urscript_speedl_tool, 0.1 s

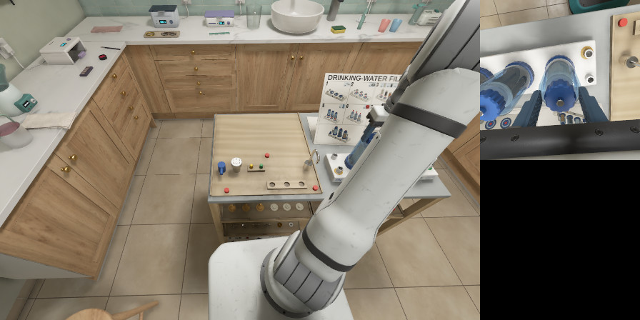R 461 511 484, 0 100 0, -100 0 3, 53. Base. Camera 703, 0 80 61, 100 0 0

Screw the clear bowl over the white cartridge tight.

speedl(in_tool([0.000, 0.000, 0.000, 0.00, 0.00, 0.00]), a=5)
rq_move(176)
set_base([0.000, 0.000, 0.00])
